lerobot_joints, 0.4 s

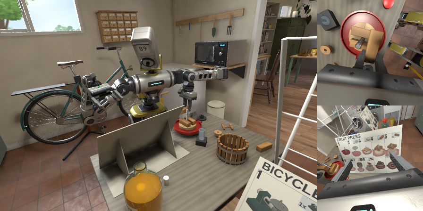R joints -13 51 74 144 -81 88 8, 305 -337 294, 85 34 -41, 35 -93 -3, 110. L joints 96 46 -83 135 -79 91 7, 294 124 140, 1 -7 -100, -99 -13 0, 27. Torso joints 278. Base. Camera 1083 -423 570, -84 37 -39, 43 90 -6
{"right_j1.pos": -13.0, "right_j2.pos": 50.6, "right_j3.pos": 74.2, "right_j4.pos": 144.0, "right_j5.pos": -80.6, "right_j6.pos": 87.8, "right_j7.pos": 8.5, "right_grip.pos": 100, "left_j1.pos": 96.2, "left_j2.pos": 46.5, "left_j3.pos": -82.8, "left_j4.pos": 134.6, "left_j5.pos": -79.0, "left_j6.pos": 91.2, "left_j7.pos": 6.5, "left_grip.pos": 24, "t1.pos": 277.6, "forward.pos": 0.0, "left.pos": 0.0, "turn_left.pos": 0.0}

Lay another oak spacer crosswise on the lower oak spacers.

{"right_j1.pos": -13.0, "right_j2.pos": 50.6, "right_j3.pos": 74.2, "right_j4.pos": 144.0, "right_j5.pos": -80.6, "right_j6.pos": 87.8, "right_j7.pos": 8.5, "right_grip.pos": 100, "left_j1.pos": 94.0, "left_j2.pos": 46.5, "left_j3.pos": -84.5, "left_j4.pos": 134.1, "left_j5.pos": -82.4, "left_j6.pos": 90.0, "left_j7.pos": 5.1, "left_grip.pos": 9, "t1.pos": 277.6, "forward.pos": 0.0, "left.pos": 0.0, "turn_left.pos": 0.0}
